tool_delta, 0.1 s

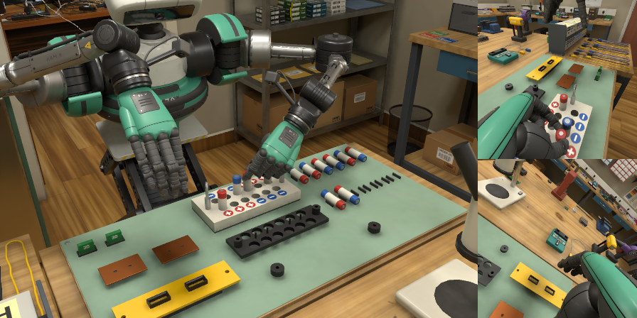R -130 384 657, 0 100 0, 52 0 -86, 96, tips 15 -12 123, 21 106 124, 4 106 125, -13 107 122, -28 104 102. L 8 515 864, -59 80 14, 24 0 97, 5, tips 16 -32 124, 16 -61 125, 7 -45 63, -10 -43 55, -22 -42 51. Base. Camera 1475, -1 49 87, 100 3 0

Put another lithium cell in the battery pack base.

R500500500t500500500r500500500 L500500500500500500495t500499500i500501500m500500501r500500500l500500500 B500500500
